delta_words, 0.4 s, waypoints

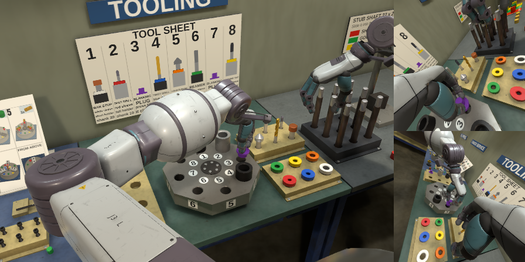R 359 522 855, -1 100 0, -98 -1 20, 45, tips 22 25 153, 34 91 155, 9 91 154. L 122 641 831, -1 100 0, -32 -1 -95, 11, tips 22 -44 153, 33 -75 155, 8 -75 154. Base. Camera 766, -2 57 82, 100 4 0

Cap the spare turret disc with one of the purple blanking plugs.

R left 1 up 1 near 1 open 1t500500500i500500500m500500500 L left 1 down 5 tipaway 0 close 11t502479493i498511497m500509496 B500500500
